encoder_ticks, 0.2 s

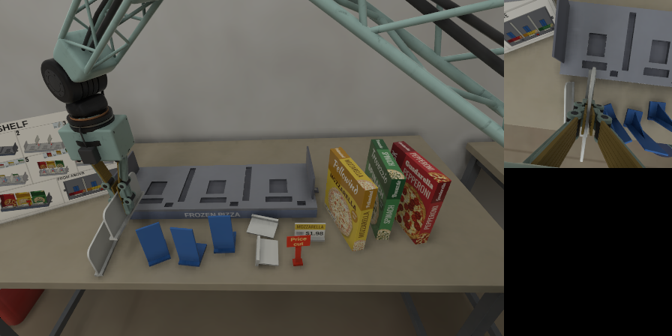R joints 25 53 72 0 54 65, 903 -400 126, 2 -1 -100, -100 -1 -2, 3. Torso joints 130. Base. Camera 494 153 625, 10 -82 -57, -100 -8 -6
2329,2646,2873,2051,2661,2785,3,130,0,0,2048

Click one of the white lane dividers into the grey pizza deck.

2363,2645,2868,2050,2672,2751,0,130,0,0,2048
